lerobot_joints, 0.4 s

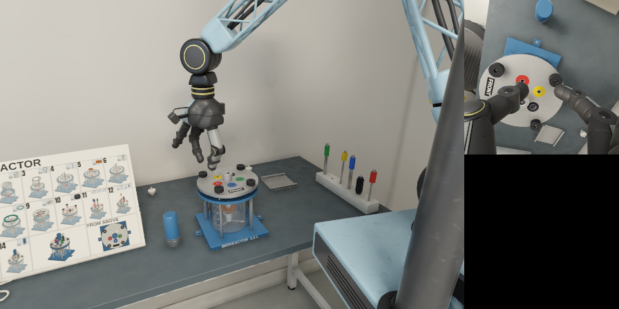R joints -15 20 37 112 -17 50 34, 466 424 232, 5 3 -100, 89 46 6, 36, tips 0 -31 176, 30 124 158, 0 29 178, -30 124 157. Torso joints 453. Base. Camera -278 473 535, 92 -15 -37, -18 -98 -4
{"j1.pos": -15.4, "j2.pos": 19.7, "j3.pos": 37.5, "j4.pos": 111.7, "j5.pos": -17.0, "j6.pos": 50.3, "j7.pos": 34.3, "grip.pos": 24, "thumb_x.pos": 0.0, "thumb_y.pos": -30.8, "thumb_z.pos": 175.9, "index_x.pos": 30.3, "index_y.pos": 123.7, "index_z.pos": 158.0, "middle_x.pos": 0.0, "middle_y.pos": 28.5, "middle_z.pos": 178.4, "ring_x.pos": -30.3, "ring_y.pos": 124.5, "ring_z.pos": 157.2, "t1.pos": 452.6, "forward.pos": 0.0, "left.pos": 0.0, "turn_left.pos": 0.0}

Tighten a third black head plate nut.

{"j1.pos": -6.1, "j2.pos": 19.7, "j3.pos": 48.5, "j4.pos": 114.8, "j5.pos": -18.2, "j6.pos": 50.1, "j7.pos": -4.0, "grip.pos": 24, "thumb_x.pos": 0.0, "thumb_y.pos": -30.1, "thumb_z.pos": 175.6, "index_x.pos": 30.3, "index_y.pos": 125.6, "index_z.pos": 156.6, "middle_x.pos": 0.0, "middle_y.pos": 28.6, "middle_z.pos": 178.3, "ring_x.pos": -30.3, "ring_y.pos": 124.0, "ring_z.pos": 157.6, "t1.pos": 452.5, "forward.pos": -0.1, "left.pos": 0.0, "turn_left.pos": 0.0}
